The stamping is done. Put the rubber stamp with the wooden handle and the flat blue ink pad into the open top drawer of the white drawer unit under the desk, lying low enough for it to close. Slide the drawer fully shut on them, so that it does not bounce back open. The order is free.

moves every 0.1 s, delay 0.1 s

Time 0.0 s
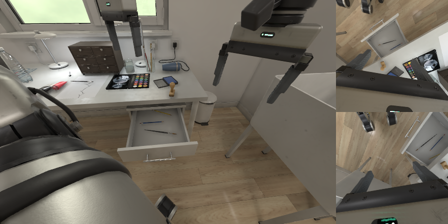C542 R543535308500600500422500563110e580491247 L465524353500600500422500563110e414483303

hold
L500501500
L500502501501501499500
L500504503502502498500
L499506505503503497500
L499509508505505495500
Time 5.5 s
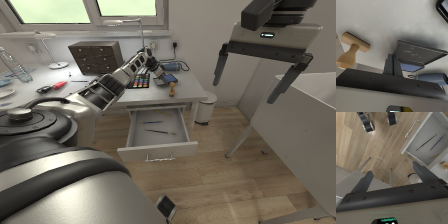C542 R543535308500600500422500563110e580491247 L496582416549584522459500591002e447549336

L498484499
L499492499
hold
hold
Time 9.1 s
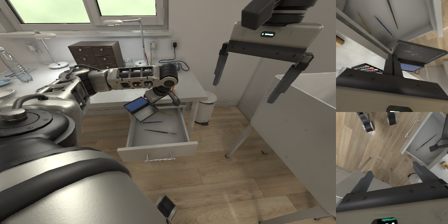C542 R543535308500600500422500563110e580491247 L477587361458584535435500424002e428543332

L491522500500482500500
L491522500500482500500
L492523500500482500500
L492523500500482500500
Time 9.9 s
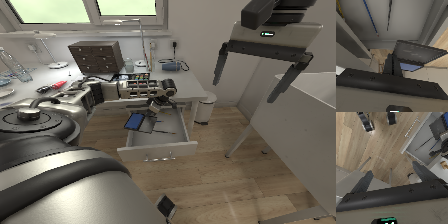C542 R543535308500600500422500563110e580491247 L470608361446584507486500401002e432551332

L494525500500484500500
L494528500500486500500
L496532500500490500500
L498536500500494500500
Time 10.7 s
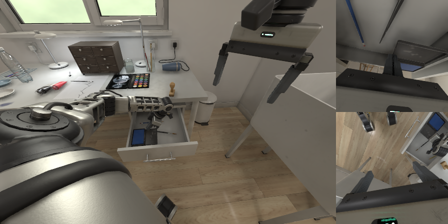C542 R543535308500600500422500563110e580491247 L467638361445584494510500401002e440564329

L500526500
L500519500
L500511499
L501506500
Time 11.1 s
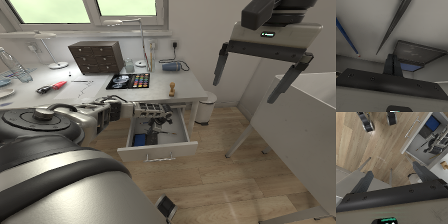C542 R543535308500600500422500563110e580491247 L467647361446584495510500400002e444567328

hold
L500501500500500500514
hold
hold
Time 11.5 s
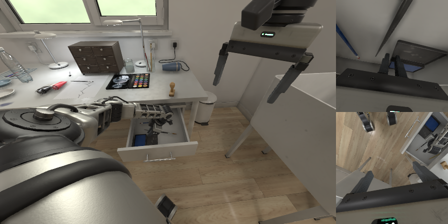C542 R543535308500600500422500563110e580491247 L467648361446584495510500400016e444567328

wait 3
L500496500
L500491500500500499500
L500482500500500497500
L501473500500501495500
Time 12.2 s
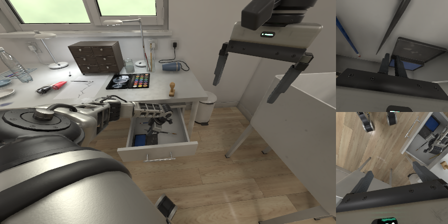C542 R543535308500600500422500563110e580491247 L467643361447585495510500400016e441565329

L503464501501501492500
L504458501501502488500
L506456500500502485500
L509457499500502484500e471473497
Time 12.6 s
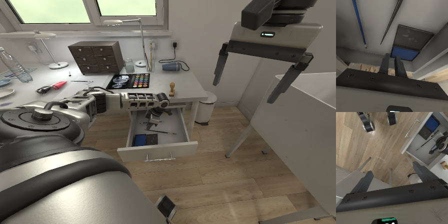C542 R543535308500600500422500563110e580491247 L469626361463593497507500400016e429556329

L512460499501503483500e475475496
L514463499500503483500e478477495
L515464498500503483500e481481494
L516464499500502482510
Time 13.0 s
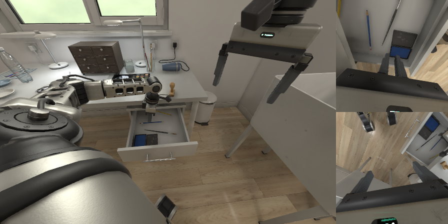C542 R543535308500600500422500563110e580491247 L475609360488599500502500400016e418545326

L516464498500502483500
L516463498500503483535
L516463498499503482500
L516463499499503482540
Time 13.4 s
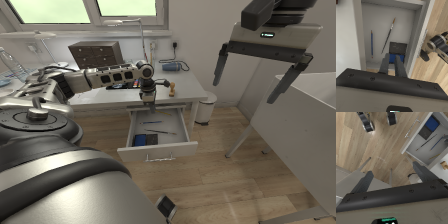C542 R543535308500600500422500563110e580491247 L482592359515599500498500400028e412539323

L516464499499503483540
L516465500499502483535
L516470507499502482500
L515477515499503482500
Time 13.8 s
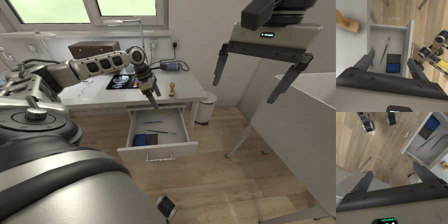C542 R543535308500600500422500563110e580491247 L489577360540591498494500400090e408535321

L514485524498503482500
L513491531498503482500
L513495534498502483500
L513496536498502483500
